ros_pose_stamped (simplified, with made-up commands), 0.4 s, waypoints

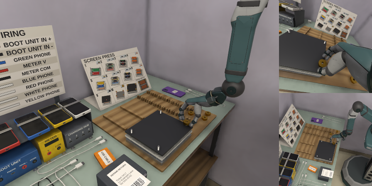R 457 156 88, 5 35 -94, 99 -14 0, 40, tips 15 19 124, 24 74 125, 7 74 125. Base. Camera 82 735 563, 68 -57 -46, -63 -77 1
pose: {position: {x: 0.4567, y: 0.1556, z: 0.0885}, orientation: {x: -0.741, y: -0.647, z: -0.137, w: 0.117}}
gripper: {position: 0.0403}
thumb: {thumb_x: 0.0150, thumb_y: 0.0189, thumb_z: 0.1244}
index: {index_x: 0.0241, index_y: 0.0745, index_z: 0.1250}
middle: {middle_x: 0.0069, middle_y: 0.0740, middle_z: 0.1249}
base: {forward: 0.0000, left: 0.0000, turn_left: 0.000}

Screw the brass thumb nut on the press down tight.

pose: {position: {x: 0.4566, y: 0.1584, z: 0.0873}, orientation: {x: -0.659, y: -0.748, z: -0.061, w: 0.050}}
gripper: {position: 0.0407}
thumb: {thumb_x: 0.0152, thumb_y: 0.0188, thumb_z: 0.1244}
index: {index_x: 0.0241, index_y: 0.0746, index_z: 0.1250}
middle: {middle_x: 0.0071, middle_y: 0.0745, middle_z: 0.1249}
base: {forward: -0.0001, left: 0.0000, turn_left: 0.000}
